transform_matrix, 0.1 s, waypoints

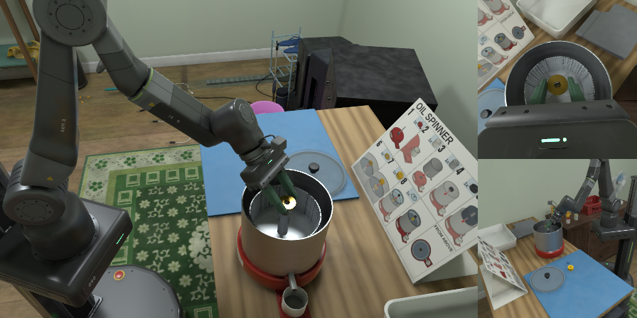R 590 172 1048, 62 -21 -75, -32 -95 0, 41. Base. Camera 649 -356 1688, -22 68 -70, 95 31 -1
matrix: 0.716 -0.315 0.623 0.590 -0.237 -0.949 -0.208 0.172 0.657 0.001 -0.754 1.048; gripper: 0.041
base: 0.000 0.000 0.000

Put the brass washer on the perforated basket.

matrix: 0.716 -0.315 0.623 0.590 -0.237 -0.949 -0.207 0.172 0.657 0.001 -0.754 1.040; gripper: 0.031
